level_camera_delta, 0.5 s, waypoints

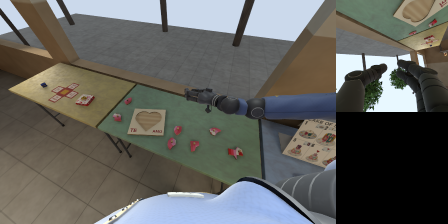R 137 495 575, -50 37 78, -86 -17 -48, 24, tips 0 -24 177, 15 22 178, -15 22 178. Base. Head -10 50. Camera 880, 0 77 64, 100 0 0

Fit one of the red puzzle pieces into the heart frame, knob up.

R543548488466514539501t500500500i500500500m500500500 B500500500
